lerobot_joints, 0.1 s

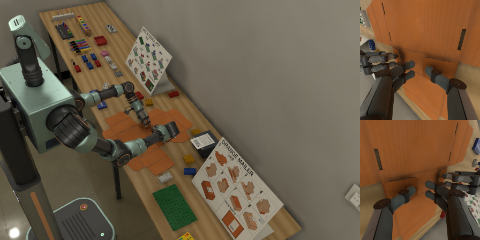R joints 29 -4 58 36 -80 -96, 592 -58 799, 11 63 -77, -9 78 62, 19, tips 0 -18 145, 12 18 147, -12 18 147. L joints 29 -4 58 36 -80 -95, 592 53 800, 11 -63 -77, 9 78 -62, 20, tips 0 19 145, 12 -18 147, -12 -18 147. Torso joints 745. Base. Camera -194 -1079 2158, 49 53 -69, 77 -63 6
{"right_j1.pos": 28.8, "right_j2.pos": -3.6, "right_j3.pos": 58.1, "right_j4.pos": 36.3, "right_j5.pos": -80.0, "right_j6.pos": -95.5, "right_grip.pos": 15, "right_thumb_x.pos": 0.0, "right_thumb_y.pos": -17.8, "right_thumb_z.pos": 144.8, "right_index_x.pos": 11.5, "right_index_y.pos": 18.0, "right_index_z.pos": 146.8, "right_middle_x.pos": -11.5, "right_middle_y.pos": 18.0, "right_middle_z.pos": 146.8, "left_j1.pos": 28.8, "left_j2.pos": -4.1, "left_j3.pos": 58.1, "left_j4.pos": 35.7, "left_j5.pos": -79.9, "left_j6.pos": -95.5, "left_grip.pos": 16, "left_thumb_x.pos": 0.0, "left_thumb_y.pos": 18.9, "left_thumb_z.pos": 145.4, "left_index_x.pos": 11.5, "left_index_y.pos": -17.8, "left_index_z.pos": 146.5, "left_middle_x.pos": -11.5, "left_middle_y.pos": -17.8, "left_middle_z.pos": 146.5, "t1.pos": 744.6, "forward.pos": 0.0, "left.pos": 0.0, "turn_left.pos": 0.0}

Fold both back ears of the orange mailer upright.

{"right_j1.pos": 28.8, "right_j2.pos": -3.4, "right_j3.pos": 57.4, "right_j4.pos": 37.3, "right_j5.pos": -79.6, "right_j6.pos": -96.1, "right_grip.pos": 15, "right_thumb_x.pos": 0.0, "right_thumb_y.pos": -18.4, "right_thumb_z.pos": 145.4, "right_index_x.pos": 11.5, "right_index_y.pos": 17.6, "right_index_z.pos": 146.9, "right_middle_x.pos": -11.5, "right_middle_y.pos": 17.6, "right_middle_z.pos": 146.9, "left_j1.pos": 28.7, "left_j2.pos": -3.9, "left_j3.pos": 57.5, "left_j4.pos": 36.8, "left_j5.pos": -79.4, "left_j6.pos": -96.2, "left_grip.pos": 16, "left_thumb_x.pos": 0.0, "left_thumb_y.pos": 18.6, "left_thumb_z.pos": 145.6, "left_index_x.pos": 11.5, "left_index_y.pos": -17.8, "left_index_z.pos": 146.2, "left_middle_x.pos": -11.5, "left_middle_y.pos": -17.9, "left_middle_z.pos": 146.2, "t1.pos": 744.6, "forward.pos": 0.0, "left.pos": 0.1, "turn_left.pos": 0.0}
